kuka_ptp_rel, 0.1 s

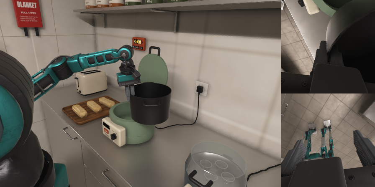R joints 142 28 -126 68 -47 101 -150, 484 -225 374, 0 0 -100, 0 -100 0, 94. L joints 132 50 -124 60 -70 98 -67, 518 448 300, 9 3 -100, 94 32 10, 9. Torso joints 232. Camera 584 -316 628, -2 93 -37, 100 4 2

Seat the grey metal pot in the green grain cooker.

R: PTP_REL {A1 -0.04, A2 -0.03, A3 0.00, A4 -0.06, A5 0.00, A6 0.01, A7 -0.02}
L: PTP_REL {A1 1.02, A2 1.38, A3 -0.45, A4 1.49, A5 -0.66, A6 0.42, A7 3.87}
L: GRIP(0.1)
